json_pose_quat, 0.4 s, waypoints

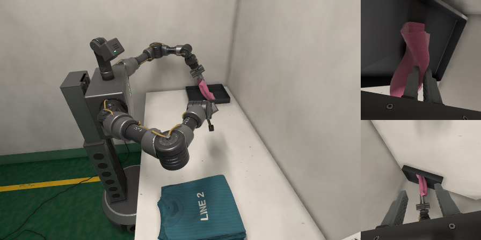R 555 -181 269, 38 70 -61, -86 2 -52, 49. L 702 406 174, 48 -2 -88, 88 -2 48, 9. Base. Camera 249 -970 875, 14 78 -61, 98 -20 -3
{"right": {"position": [0.555, -0.181, 0.269], "rotation": [0.436, -0.695, 0.566, 0.080], "gripper": 0.049}, "left": {"position": [0.702, 0.406, 0.174], "rotation": [0.180, 0.694, 0.676, 0.173], "gripper": 0.009}, "base": [0.000, 0.000, 0.000]}

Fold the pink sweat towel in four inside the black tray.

{"right": {"position": [0.555, -0.181, 0.268]}, "left": {"position": [0.730, 0.406, 0.177], "rotation": [0.183, 0.693, 0.674, 0.176], "gripper": 0.001}}
